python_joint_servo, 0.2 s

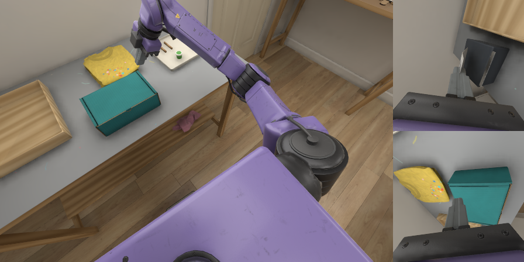R joints 67 30 137 82 34 109 87, 642 -140 156, 32 38 -87, -94 -2 -35, 0. L joints 108 80 67 84 52 34 -61, 661 576 157, 85 21 -49, -47 -12 -87, 0. Torso joints 656. Base. Camera 104 -35 553, 40 -26 -88, -55 -84 0
right.servo_j([1.169, 0.530, 2.384, 1.429, 0.599, 1.901, 1.527])
right.gripper.move(0.000)
left.servo_j([1.883, 1.388, 1.174, 1.471, 0.915, 0.596, -1.061])
left.gripper.move(0.000)
torso.move(0.656)
base.move(0.000, 0.000, 0.000)

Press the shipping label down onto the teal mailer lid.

right.servo_j([1.173, 0.531, 2.384, 1.427, 0.601, 1.905, 1.525])
left.servo_j([1.876, 1.387, 1.202, 1.628, 0.721, 0.704, -0.899])
torso.move(0.653)
